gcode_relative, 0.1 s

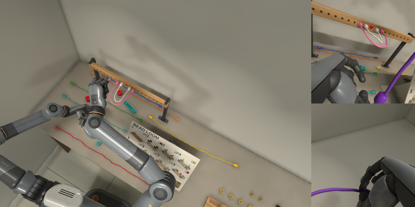R 567 117 575, 90 1 -44, 37 53 77, 0, tips 17 34 108, 24 51 109, 6 45 63, -14 43 56. L 503 213 220, -9 -81 -58, -99 0 16, 6, tips 17 -30 107, 25 -63 109, 6 -44 75, -13 -40 67. Base. Camera 137 -252 1465, 44 13 -89, 40 -91 7

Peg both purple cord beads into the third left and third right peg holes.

T1 G91 G1 X-0.3 Y3.9 Z-6.1 A-0.1 B-0.1 C0.1 S0.3
T2 G91 G1 X0.1 Y-0.8 Z-0.8 A0.0 B0.3 C0.2 S6.7
